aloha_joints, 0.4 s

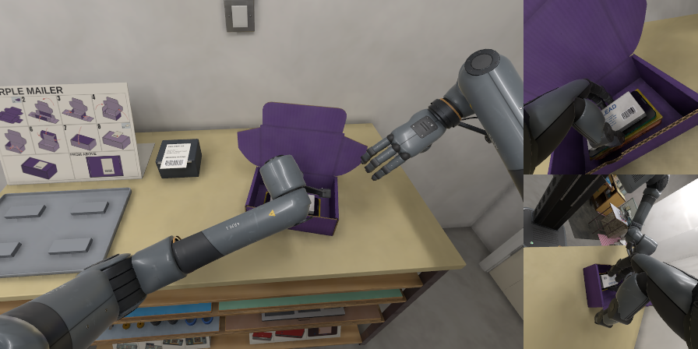R joints 52 44 -20 75 100 -105 -102, 616 -208 1036, 25 25 -94, -66 75 2, 75, tips 16 1 123, 28 92 125, 6 93 125, -17 92 121. L joints 35 20 -49 97 10 -79 59, 595 -2 895, 0 -6 -100, -100 4 0, 55, tips 17 -11 124, 27 -82 125, 6 -81 124, -16 -81 121. Torso joints 686. Base. Camera 130 13 1444, 70 11 -70, 15 -99 0
[0.607, 0.355, -0.859, 1.693, 0.179, -1.373, 1.034, 0.57, 0.017, -0.011, 0.124, 0.027, -0.082, 0.125, 0.006, -0.081, 0.124, -0.016, -0.081, 0.121, 0.907, 0.761, -0.350, 1.309, 1.749, -1.838, -1.785, 0.78, 0.016, 0.001, 0.123, 0.028, 0.092, 0.125, 0.006, 0.093, 0.125, -0.017, 0.092, 0.121, 0.686, 0.000, 0.000, 0.000]

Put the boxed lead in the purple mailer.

[0.607, 0.354, -0.858, 1.692, 0.183, -1.373, 1.032, 0.70, 0.017, -0.005, 0.124, 0.028, -0.088, 0.125, 0.006, -0.090, 0.125, -0.017, -0.088, 0.121, 0.908, 0.760, -0.351, 1.307, 1.748, -1.838, -1.786, 0.78, 0.017, 0.002, 0.123, 0.028, 0.092, 0.125, 0.006, 0.092, 0.125, -0.016, 0.092, 0.121, 0.686, 0.000, 0.000, 0.000]
